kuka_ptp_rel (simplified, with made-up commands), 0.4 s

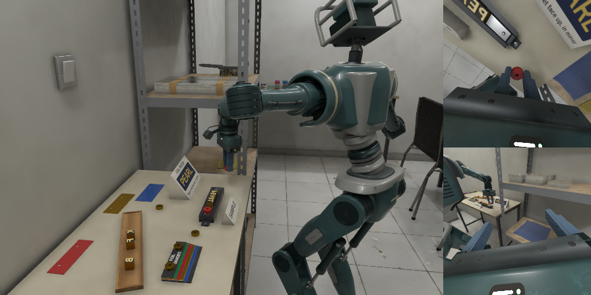R joints -8 43 42 116 -48 87 -65, 331 -311 286, 30 95 -7, 93 -28 26, 110. L joints 42 100 -57 136 -96 75 108, 271 370 85, 0 1 -100, 93 -37 0, 25. Torso joints 364. Base. Camera -564 1155 534, 71 -64 -31, -67 -74 -1

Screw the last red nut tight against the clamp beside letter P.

L: PTP_REL {A1 1.69, A2 6.32, A3 -4.70, A4 -2.94, A5 2.63, A6 -5.43, A7 22.11}
L: GRIP(12.7)
